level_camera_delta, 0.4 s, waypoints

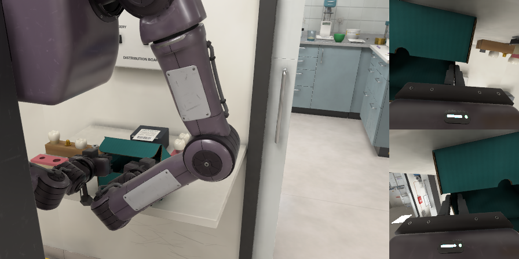R -92 487 927, 33 18 93, -94 -7 34, 16. L -261 483 978, 23 17 96, -97 6 22, 2. Base. Camera 582, 1 37 93, 100 -2 0

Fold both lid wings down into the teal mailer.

R494495483498497500506 L501504501497501501498 B500500500
